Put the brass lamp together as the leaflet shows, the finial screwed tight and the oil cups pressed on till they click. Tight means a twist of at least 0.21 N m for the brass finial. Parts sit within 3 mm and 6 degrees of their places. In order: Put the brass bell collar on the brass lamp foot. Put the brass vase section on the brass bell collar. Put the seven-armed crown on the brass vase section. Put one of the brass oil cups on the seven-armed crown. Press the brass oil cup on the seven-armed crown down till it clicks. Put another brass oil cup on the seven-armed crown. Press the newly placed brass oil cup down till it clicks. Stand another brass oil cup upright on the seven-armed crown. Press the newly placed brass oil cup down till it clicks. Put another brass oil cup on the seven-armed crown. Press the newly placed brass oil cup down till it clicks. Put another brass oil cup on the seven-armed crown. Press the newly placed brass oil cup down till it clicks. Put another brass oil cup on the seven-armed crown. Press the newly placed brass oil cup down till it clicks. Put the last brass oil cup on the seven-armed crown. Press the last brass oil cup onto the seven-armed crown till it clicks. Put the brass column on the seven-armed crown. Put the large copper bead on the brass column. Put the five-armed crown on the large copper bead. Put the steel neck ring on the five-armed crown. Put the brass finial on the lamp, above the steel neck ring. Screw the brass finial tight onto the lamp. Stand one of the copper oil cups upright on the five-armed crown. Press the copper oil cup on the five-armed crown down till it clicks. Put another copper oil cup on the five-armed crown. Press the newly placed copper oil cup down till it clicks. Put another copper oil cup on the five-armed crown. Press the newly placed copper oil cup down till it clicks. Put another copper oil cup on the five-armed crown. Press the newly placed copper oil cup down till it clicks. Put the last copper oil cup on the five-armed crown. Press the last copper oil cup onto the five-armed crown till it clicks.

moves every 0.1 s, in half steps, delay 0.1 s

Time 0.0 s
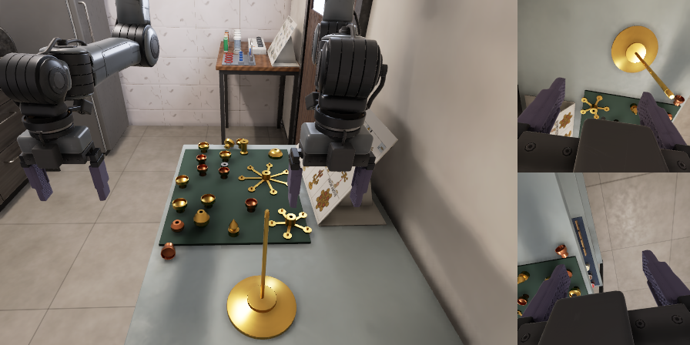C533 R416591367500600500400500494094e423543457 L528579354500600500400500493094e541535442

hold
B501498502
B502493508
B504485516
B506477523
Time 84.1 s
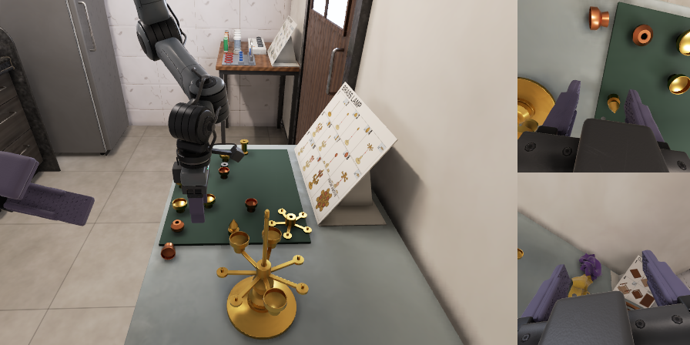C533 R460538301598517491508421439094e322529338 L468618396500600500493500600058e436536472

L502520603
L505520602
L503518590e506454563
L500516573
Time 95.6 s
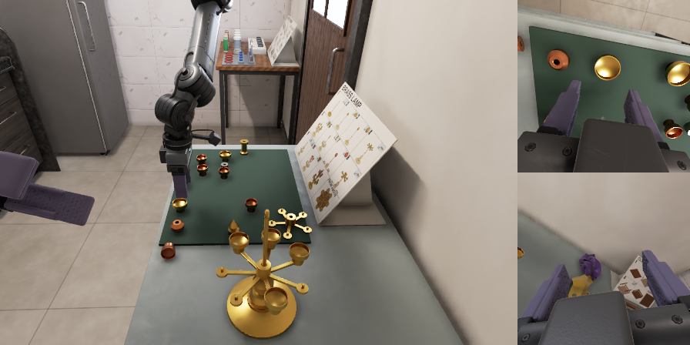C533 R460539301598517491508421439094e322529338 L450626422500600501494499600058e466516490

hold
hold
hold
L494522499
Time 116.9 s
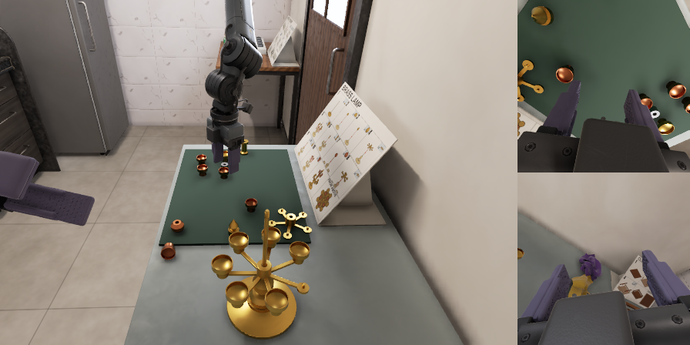C533 R460539301598517491508421439094e322529338 L478615442500600500430500572058e480493498

L491518602500490500500
L491518602500490500500
L491520602500490500500
L491520602500490500500
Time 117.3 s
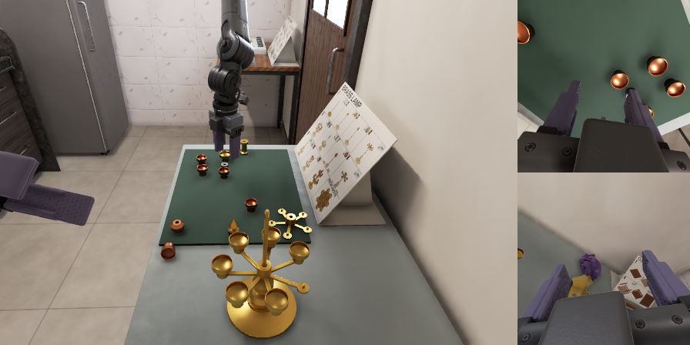C533 R460538301598517491508421439094e322529338 L476618462500600500426500567058e477483504

L491522602500492500500
L490522599500492500500
L492520587500492500500
L492516572501492498500
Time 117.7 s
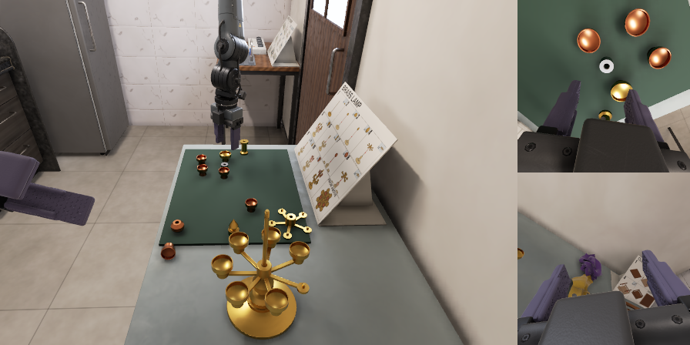C533 R460539301598517491508421439094e322529338 L474624486499600500421500561058e475481507

L495514547
L496514522500498500500
L498508508
hold
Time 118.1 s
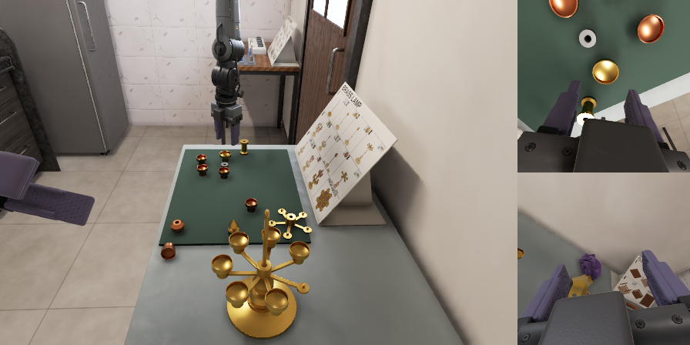C533 R460538301598517491508421439094e322529338 L474626493500600500419500559058e474482507

hold
hold
L495522491
L492542485
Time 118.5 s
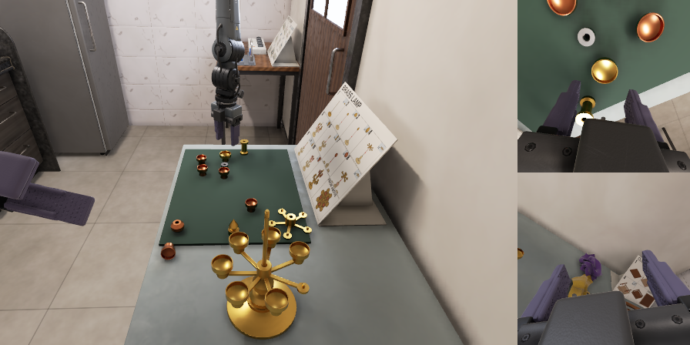C533 R460539301598517491508421439094e322529338 L473628493500600500419500559058e474484506

L492552485
L495550491e493548481
L497538496e497536483
L499524497
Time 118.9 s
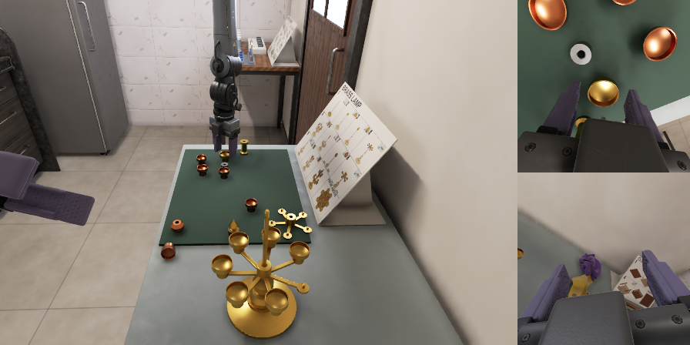C533 R460538301598517491508421439094e322528338 L472639490500600500419500559058e472494503

L499510502
hold
hold
L500500500500500500471
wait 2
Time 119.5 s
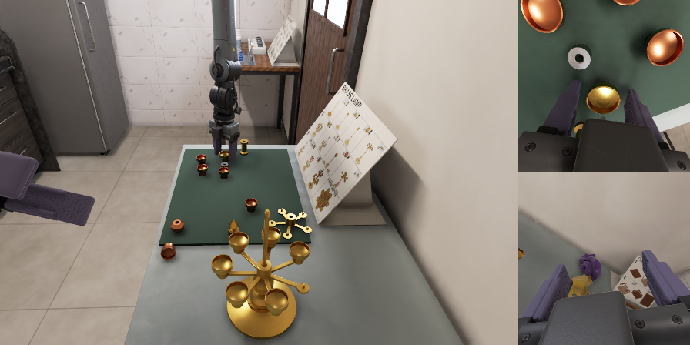C533 R460539301598517491508421439094e322528338 L472640490500600500419500559058e472495502

hold
hold
hold
hold
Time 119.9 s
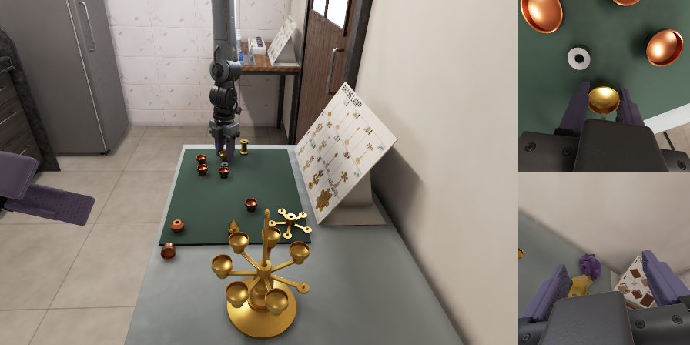C533 R460539301598517491508421439094e322528338 L472640490500600500419500559037e472495502

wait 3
L502484496
L505466489
L515458469
L526456441
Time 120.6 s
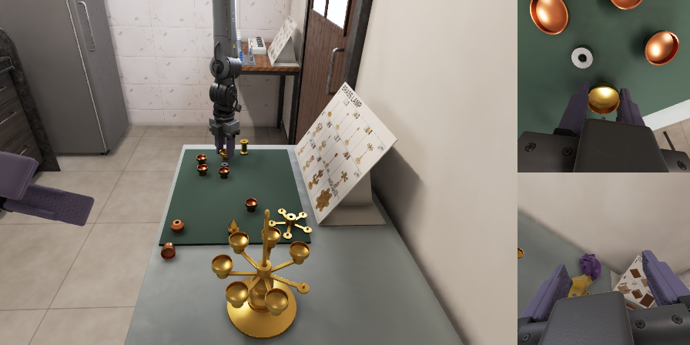C533 R460539301598517491508421439094e322528338 L473635488500600500419500559037e474490504

L531456422
L532458414
L536462411
L538466407
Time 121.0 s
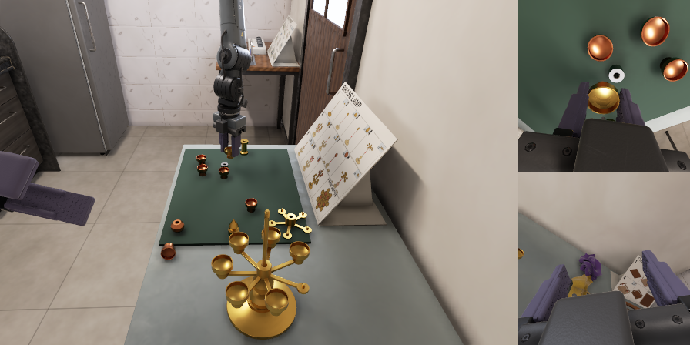C533 R460539301598517491508421439094e322528338 L479625471500600500419500559037e477487503

L536468406
L536468406
L538468407
L538470407
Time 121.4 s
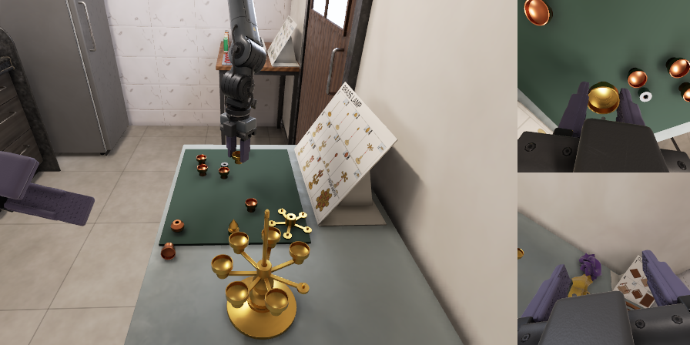C533 R460539301598517491508421439094e322528338 L487618450500600500419500559037e481491498

L538472407
L536472406
L537470405
L539470405
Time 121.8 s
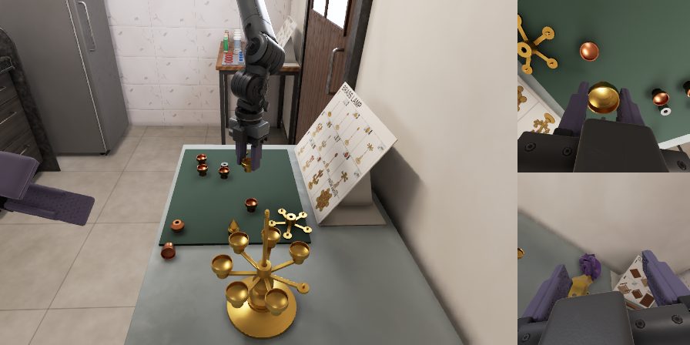C533 R460539301598517491508421439094e322528338 L496611429500600500419500559037e486499488

L538472407e534534434
L536472406e534530428
L536472406
L534472405
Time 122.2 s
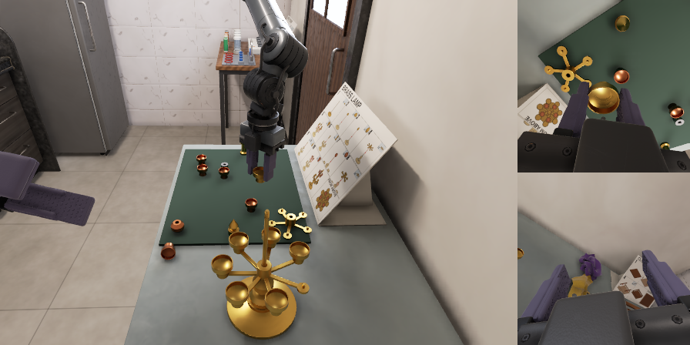C533 R460538301598517491508421439094e322528338 L504605408500600500419500559037e493507473

L535472404
L533472403e535506408
L530474404e545484406
L532474405e547468403
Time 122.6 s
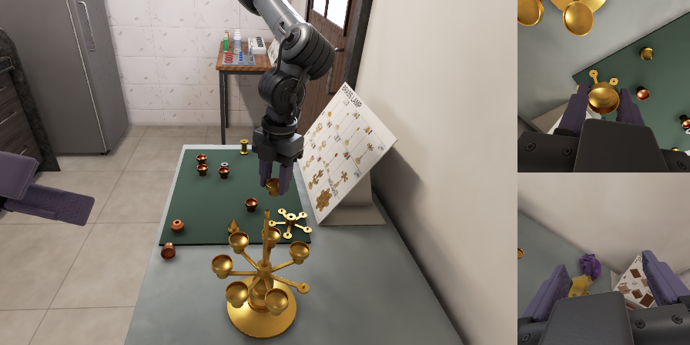C533 R460539301598517491508421439094e322529338 L511599386500600500419500559037e501508453

L530474404e542458398
L529476401e529462397
L528480400e512478397
L522486402
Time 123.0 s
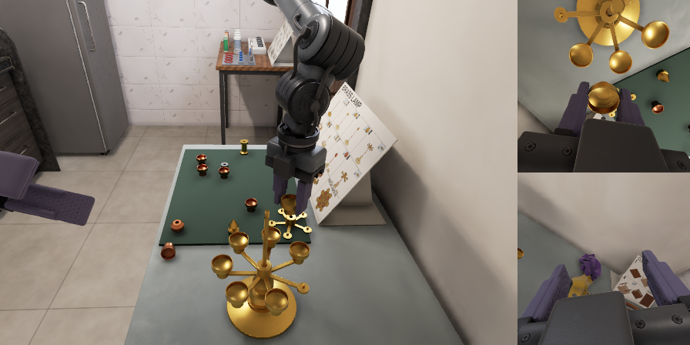C533 R460538301598517491508421439094e322528338 L518594364500600500419500559037e507500429

L517502408
L516522421
L511542445
L507552466
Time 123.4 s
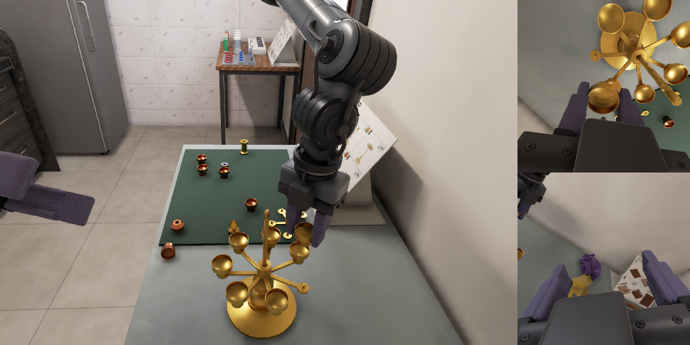C533 R460538301598517491508421439094e322528338 L522597344499600500419499559037e502500409

L504544487
L502530496
L502514501
hold
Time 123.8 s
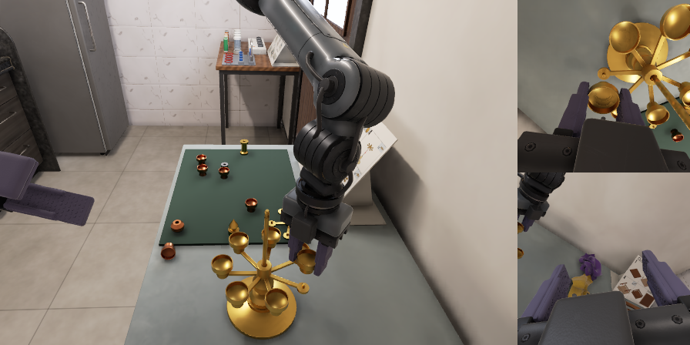C533 R460539301598517491508421439094e322528338 L522604342500600500419500559037e498502403

L500500500
hold
L500504500
L500520500
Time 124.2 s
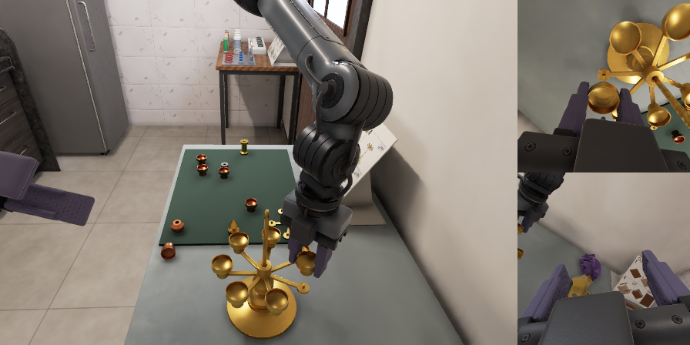C533 R460538301598517491508421439094e322528338 L522605342500600500419500559037e498502403

L498538499
L497544501
L500540500
L503528499
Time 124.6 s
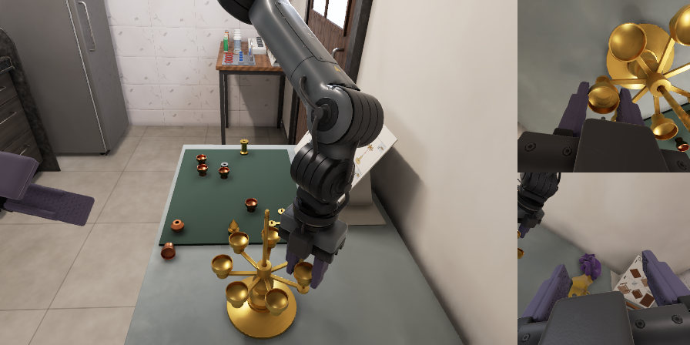C533 R460539301598517491508421439094e322528338 L522614342500600500419500559037e493505398

L500518500
hold
L500502500
hold
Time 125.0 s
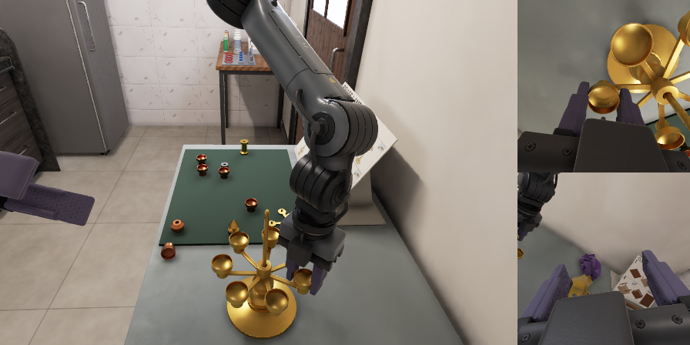C533 R460538301598517491508421439094e322528338 L522616342500600500419500559037e491506396

hold
L500502500500500500510
hold
hold
hold
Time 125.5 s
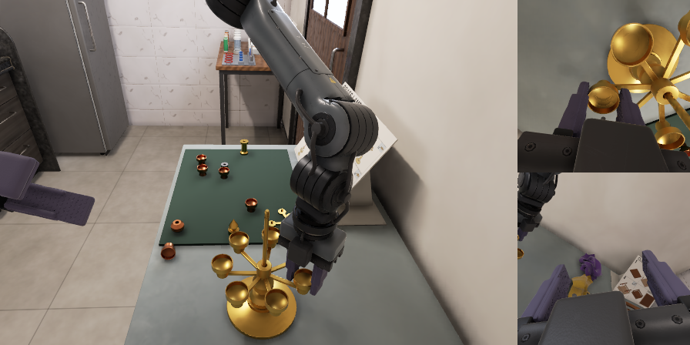C533 R460539301598517491508421439094e322528338 L522616342500600500419500559038e491506395

hold
hold
L500496500
L500482500
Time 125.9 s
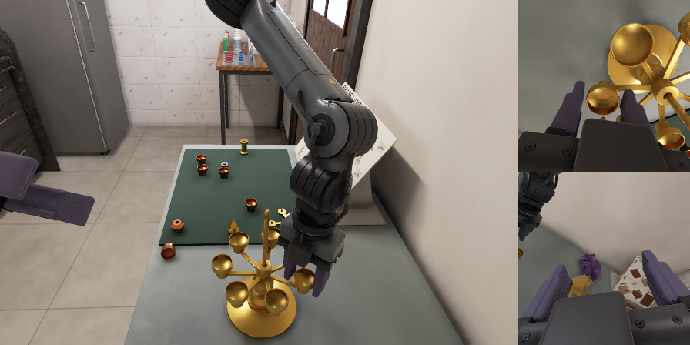C533 R460538301598517491508421439094e322528338 L522616342500600500419500559047e491506396

L502470501
L502476501
L498490499
L498498499
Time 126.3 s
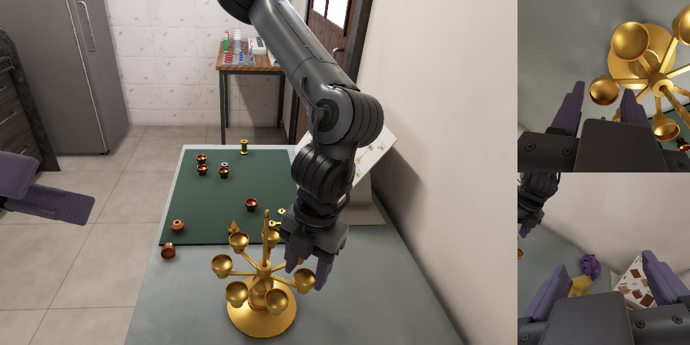C533 R460538301598517491508421439094e322528338 L522611342500600500419500559047e495505400

hold
L500500500500500500474
hold
hold
hold
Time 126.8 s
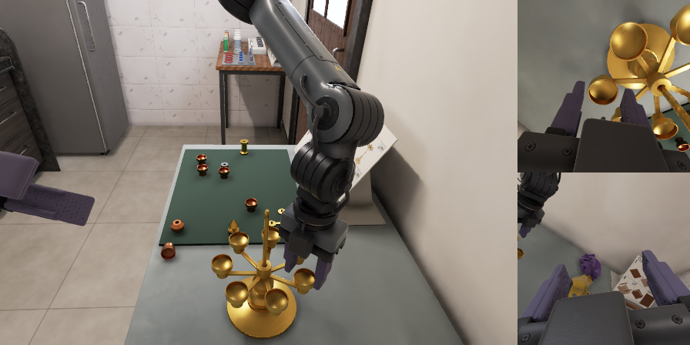C533 R460538301598517491508421439094e322528338 L522611342500600500419500559047e495505400

hold
hold
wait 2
L500502500
L500512500
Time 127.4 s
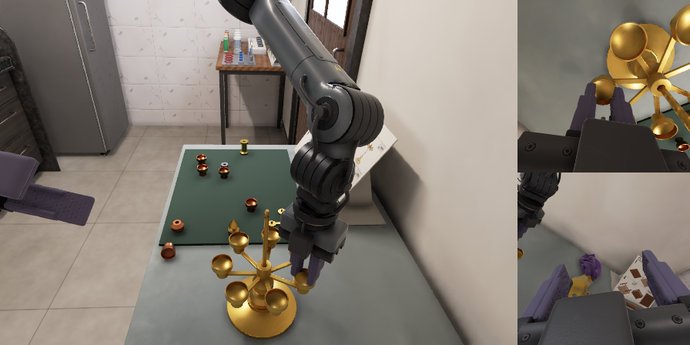C533 R460538301598517491508421439094e322528338 L522611342500600500419500559021e494505400

L500522500
L500524500
L499522502
hold
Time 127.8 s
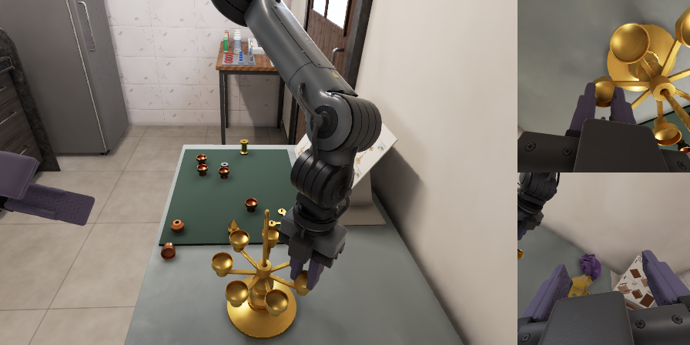C533 R460538301598517491508421439094e322528338 L522614342499600500420499559022e492505396

hold
L498522504
hold
hold
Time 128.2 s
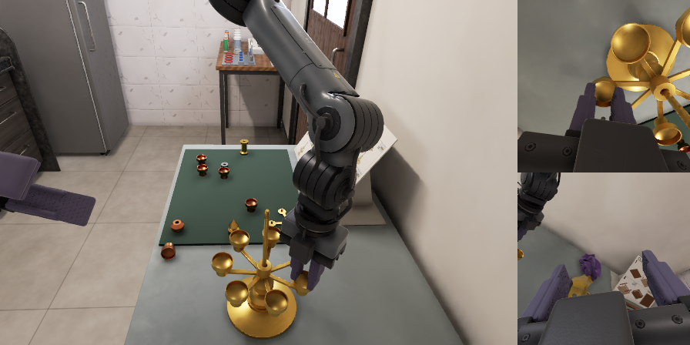C533 R460539301598517491508421439094e322528338 L522614342498600501420498560022e491505395

L498504504
L504486506497498496526
L519480520497496496500
L541482540495492497500
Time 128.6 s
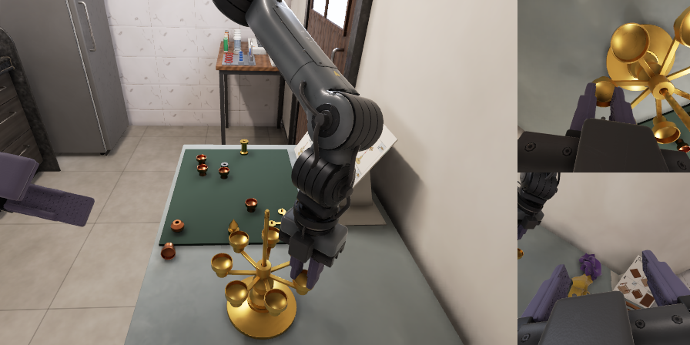C533 R460539301598517491508421439094e322529338 L523612343499600500419500559021e496505401

L557484558494490499500
L566484571494488499500
L560488575494488499500
L544492579494488499500
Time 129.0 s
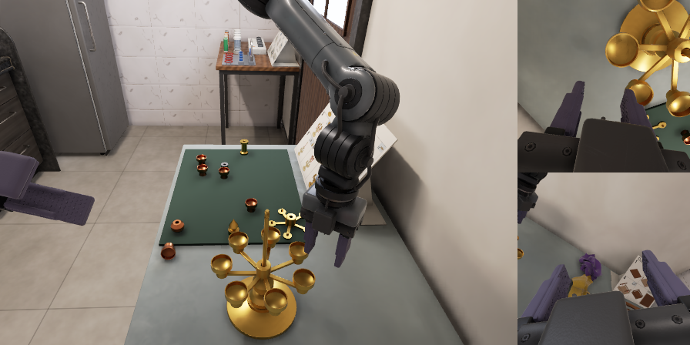C533 R460538301598517491508421439094e322528338 L536608356501600495415503552048e503503417

L523498591491488500500e522494608
L505502600491486500500
L489504606491486500500
L479506601491486500500
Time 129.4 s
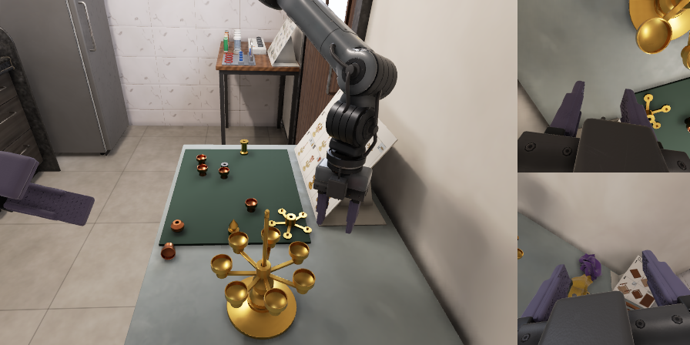C533 R460538301598517491508421439094e322528338 L540608377502599490410506543048e505503444

L472508600491484500500
L469510598491484500500
L464510598489484499500
L461510595489482499500
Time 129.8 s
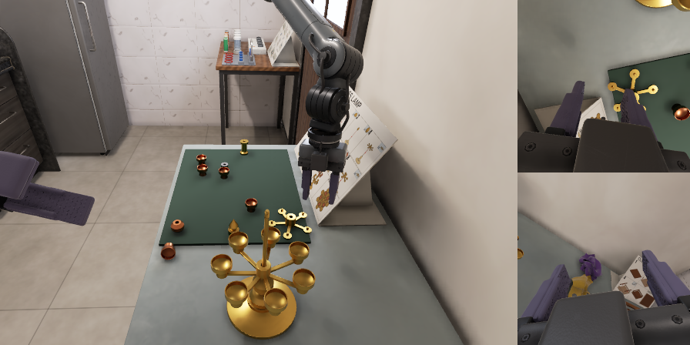C533 R460538301598517491508421439094e322528338 L532610402504598482405509529048e499500469

L459512596489482499500
L460510594489482499500
L458510593489480499500
L456512592487480498500
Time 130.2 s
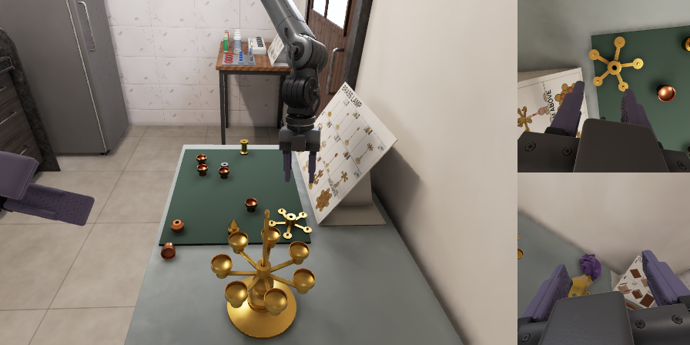C533 R460538301598517491508421439094e322528338 L525612421507597476402511516048e490493488

L453512593487480498500
L453510593487480500500
L454510591487478500500
L454512591487478498500
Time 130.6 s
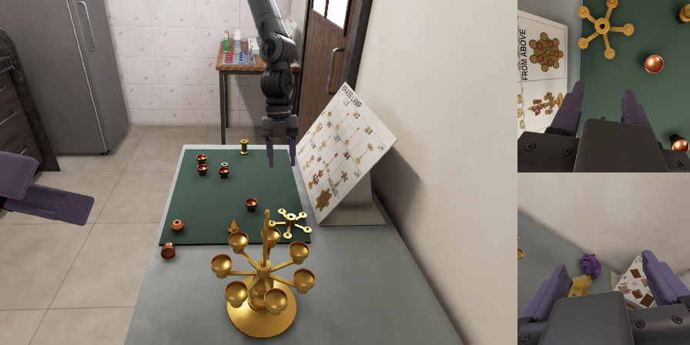C533 R460538301598517491508421439094e322528338 L514614442512594469401513499048e483485500

L452512590487476498500
L453512593487476498500
L453512593486476498500
L454512591485474499500
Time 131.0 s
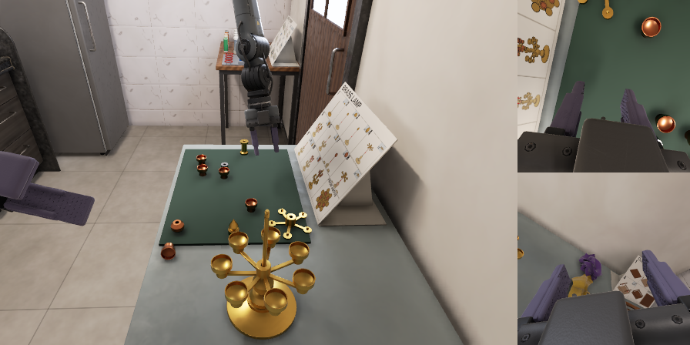C533 R460538301598517491508421439094e322528338 L503617465520590462403512477048e477480505

L454510591485474499500
L456510592484472497500
L453512593484472497500e472536502
L454514591483472499500
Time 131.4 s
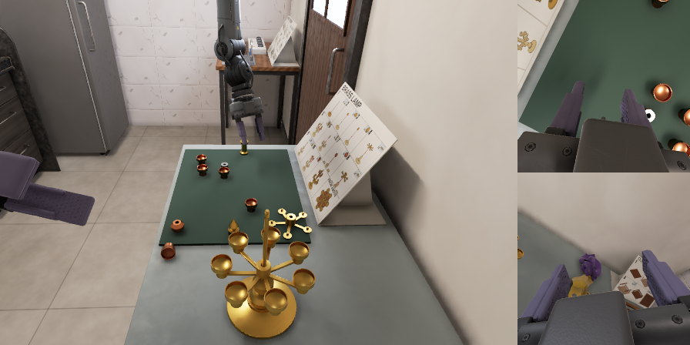C533 R460538301598517491508421439094e322528338 L494619483529586457409509459048e472485507

L460512589483470499500
L456512588483470499500
L461510577484472497500
L472510560488476497500
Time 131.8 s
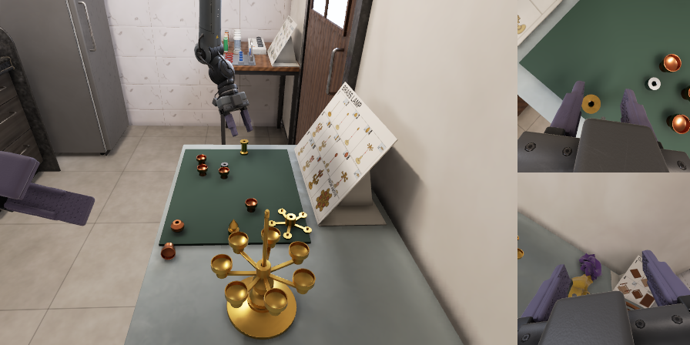C533 R460539301598517491508421439094e322528338 L484622503539580453421503439048e458498507

L485510535492484498500
L496508513496492498500
L501504503498496499500
L502502501
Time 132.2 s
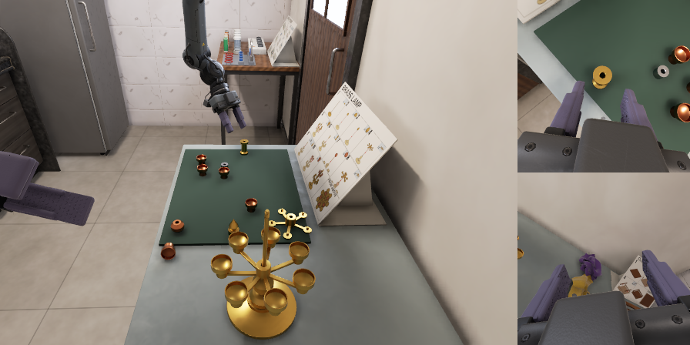C533 R460538301598517491508421439094e322528338 L481623510544577453428500431048e450504506

hold
hold
L515516487
L527532475
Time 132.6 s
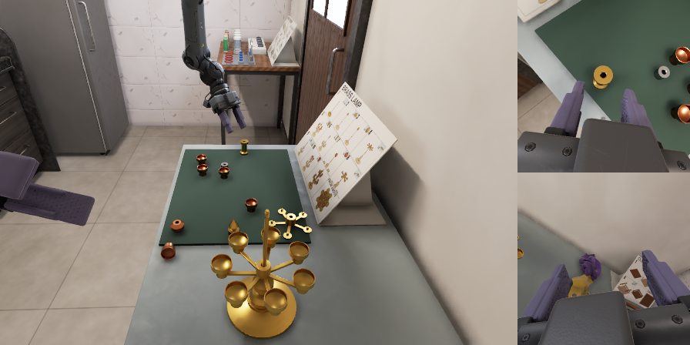C533 R460539301598517491508421439094e322528338 L482624510544577453428500431048e450506505

L533540467
L529540472
L521532479
L512520488
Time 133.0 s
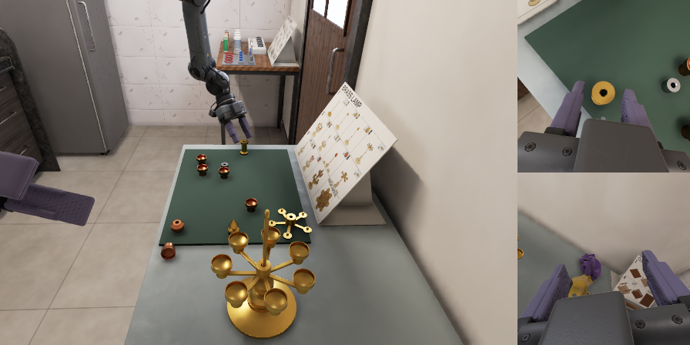C533 R460538301598517491508421439094e322528338 L488632503544576453428500431048e449513499

L506508496
hold
hold
L500500500502500501471
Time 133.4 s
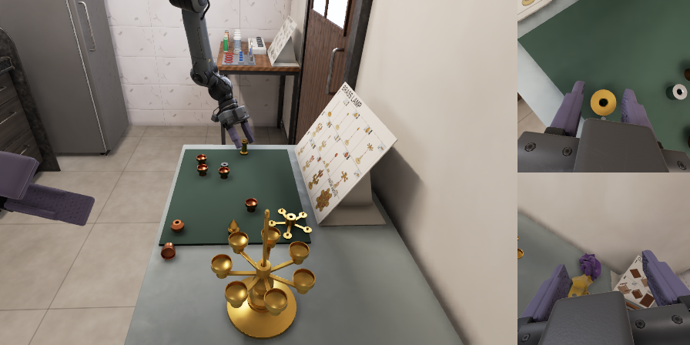C533 R460538301598517491508421439094e322528338 L490634502544576453428500431048e449514498

hold
hold
hold
hold
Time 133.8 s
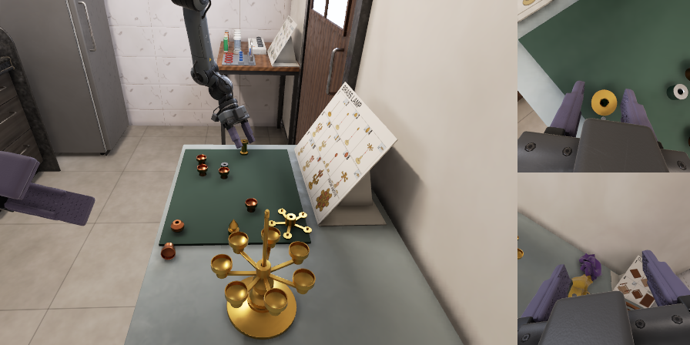C533 R460539301598517491508421439094e322528338 L490634502544577454428500431040e450514499

hold
hold
hold
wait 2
L503488495
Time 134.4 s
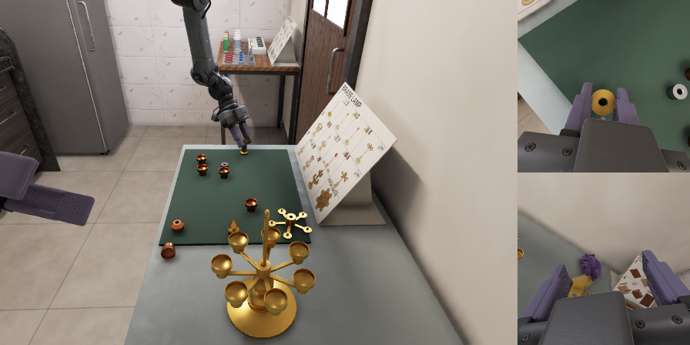C533 R460538301598517491508421439094e322528338 L490634502544577454428500431029e450514499

L504474482
L509462458
L509458429
L510458409
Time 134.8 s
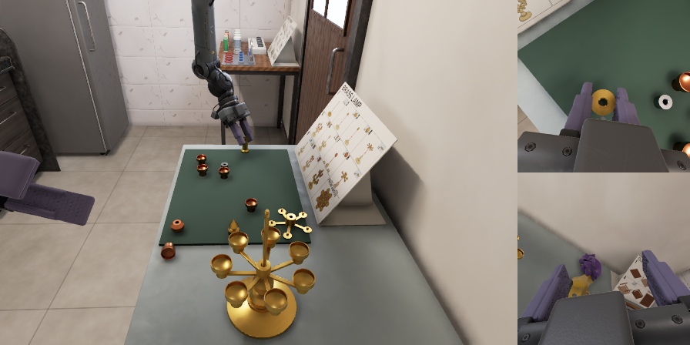C533 R460538301598517491508421439094e322528338 L491626490545577455428501431029e461501505

L512458401
L512456400
L514456400
L513458402
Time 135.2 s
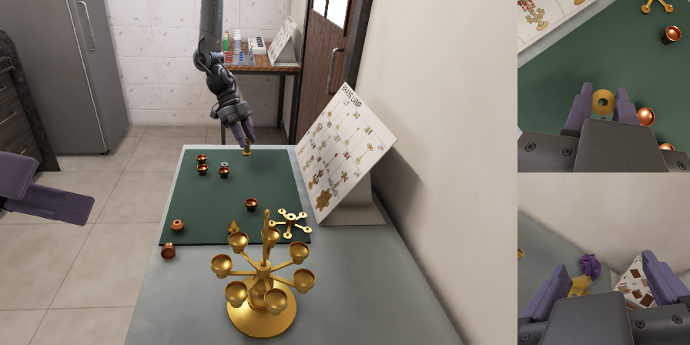C533 R460538301598517491508421439094e322528338 L494617471544577455428500431029e469489507

L512458400e526476497
L512456400
L514456400498500499500
L513458404
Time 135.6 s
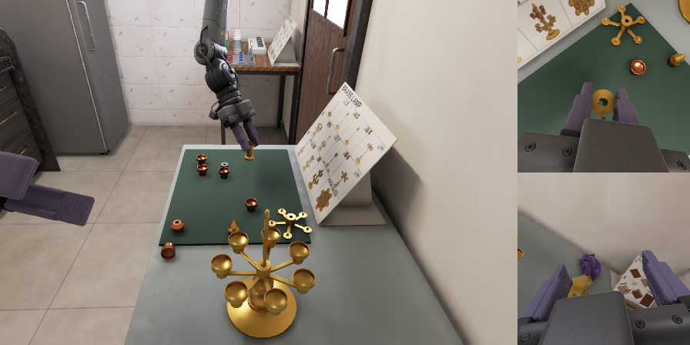C533 R460538301598517491508421439094e322529338 L496608448545577454428500431029e474484506

L512458401
L512458400
L512458401
L512456401
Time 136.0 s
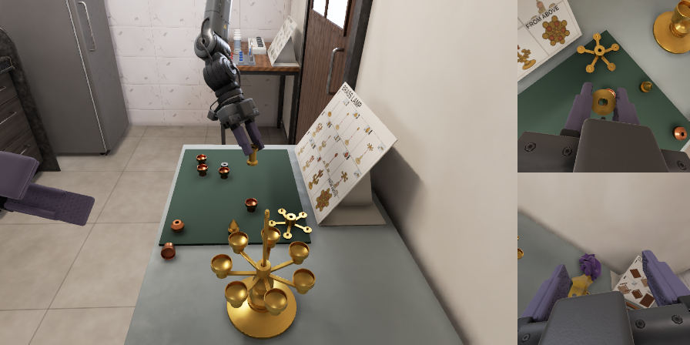C533 R460538301598517491508421439094e322529338 L499599426545577454428500431029e476485504

L512456401
L512456401
L512456401
L511454403
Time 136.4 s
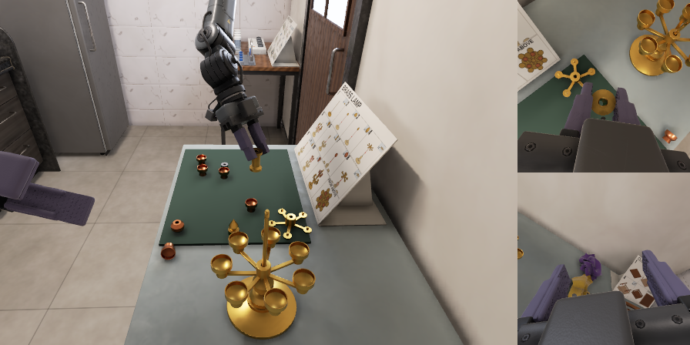C533 R460539301598517491508421439094e322529338 L501589404545577454428500431029e479491500

L509454402e523536462
L510454401
L512456401
L509456402
